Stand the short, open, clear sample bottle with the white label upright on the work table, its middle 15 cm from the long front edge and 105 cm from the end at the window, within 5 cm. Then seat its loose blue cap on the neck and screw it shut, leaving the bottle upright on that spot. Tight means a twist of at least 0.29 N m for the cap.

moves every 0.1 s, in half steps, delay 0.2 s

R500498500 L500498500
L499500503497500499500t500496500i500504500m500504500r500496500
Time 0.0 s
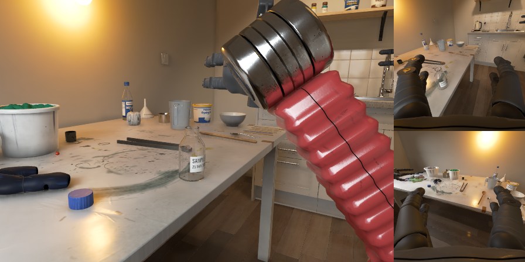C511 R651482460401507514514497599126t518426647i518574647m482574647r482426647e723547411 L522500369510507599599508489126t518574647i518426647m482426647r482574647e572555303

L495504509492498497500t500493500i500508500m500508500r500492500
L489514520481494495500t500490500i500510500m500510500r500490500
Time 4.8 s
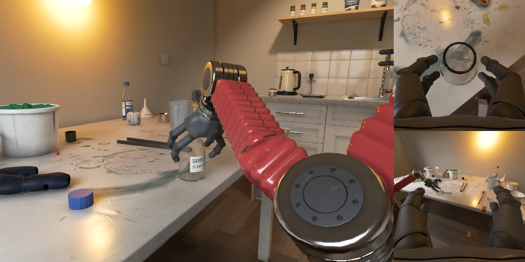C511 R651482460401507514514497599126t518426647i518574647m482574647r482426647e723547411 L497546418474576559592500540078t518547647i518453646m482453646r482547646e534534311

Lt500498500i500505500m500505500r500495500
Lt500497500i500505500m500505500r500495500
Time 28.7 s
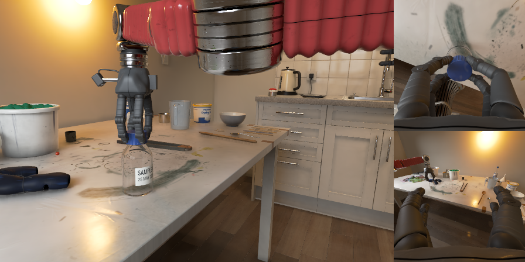C511 R651482460401507514514497599126t518426647i518574647m482574647r482426647e723547411 L466532396499600500524500597022t520519645i518481645m482480645r482521645e510485328

L501522497500602500500
L501522497498600501500
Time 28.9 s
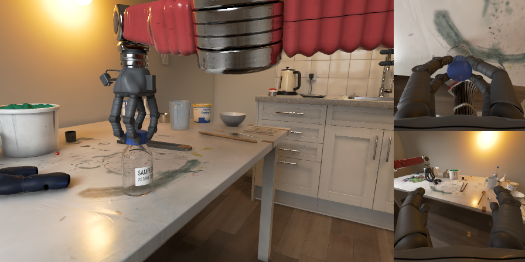C511 R651482460401507514514497599126t518426647i518574647m482574647r482426647e723547411 L466532396500600501565500576022t520519645i518481645m482480645r482521645e510485328

L501522497497604499500
L499524498497590499500
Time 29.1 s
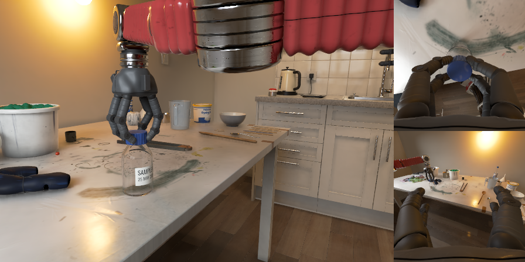C511 R651482460401507514514497599126t518426647i518574647m482574647r482426647e723547411 L466532396499600501588501548022t520519645i518481645m482480645r482521645e510485328

L501528497499564498500
L501534497499548498500
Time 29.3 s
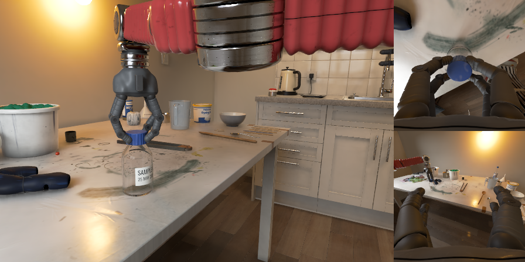C511 R651482460401507514514497599126t518426647i518574647m482574647r482426647e723547411 L466532396499600501597501523022t520519645i518481645m482480645r482521645e510485328

L499538498497542499500
L499540498497540499500
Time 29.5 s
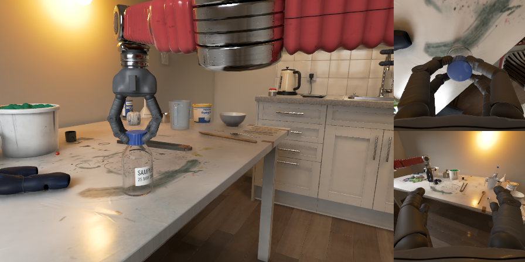C511 R651482460401507514514497599126t518426647i518574647m482574647r482426647e723547411 L466532396499600501600501503022t520519645i518481645m482480645r482521645e510485327

L497540499497542499500
L497540499497542497500
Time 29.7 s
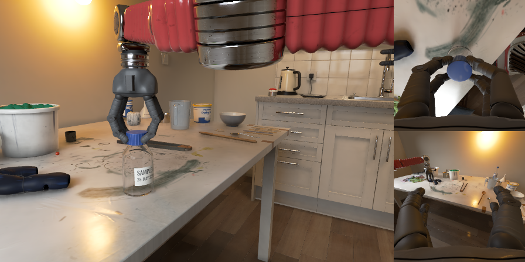C511 R652482460401506514514497599126t518426647i518574647m482574647r482426647e723547411 L466533396499600501599501486022t520519645i518481645m482480645r482521645e510484327

L497540499497542497500
L498540501497534499500
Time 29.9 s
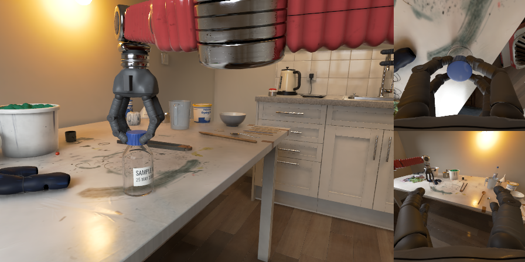C511 R652482460401506514514497599126t518426647i518574647m482574647r482426647e723547411 L466533396499600501596501471022t520519645i518481645m482480645r482521645e510484327

hold
hold
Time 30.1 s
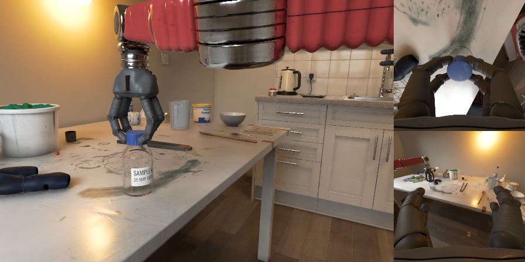C511 R652482460401507514514497599126t518426647i518574647m482574647r482426647e723547411 L466533396499600501593501462022t520519645i518481645m482480645r482521645e510484327

hold
L498522501t499483493i500525489m500526489r500474489
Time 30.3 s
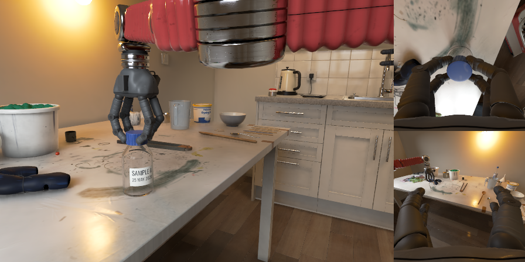C511 R652482460401506514514497599126t518426647i518574647m482574647r482426647e723547411 L466533396498600501591502459022t520519644i518481645m482480645r482521645e510484327

L498508501t500499500i500501500m500501500r500499500
L498502501t500501500i500500501m500500501r500500501
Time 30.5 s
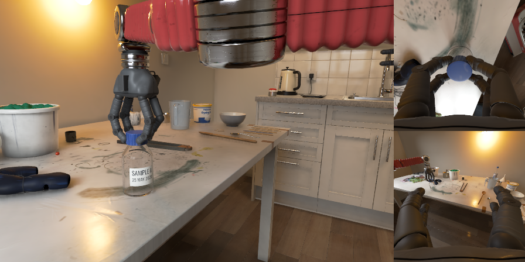C511 R651482460401507514514497599126t518426647i518574647m482574647r482426647e723547411 L466532396499600501591501458023t520519645i518480645m482479645r482521645e510484327

L500500500m500499500r500499500
L500500500t500500499i500500499r500499500
